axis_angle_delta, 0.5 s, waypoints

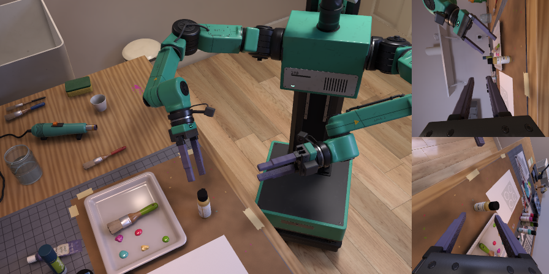R 571 -269 98, 57 39 -72, 80 -6 60, 68. L 551 -94 132, 57 -82 0, 0 0 -100, 29. Camera 1189 28 934, -65 -27 -72, -30 95 -8

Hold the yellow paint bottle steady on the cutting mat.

right position: 2.1 -1.6 -2.0; rotation: 0.86 0.46 -0.23 37.8; gripper: 7.1
left position: -0.6 -4.7 -0.7; rotation: -0.15 0.96 -0.23 0.1
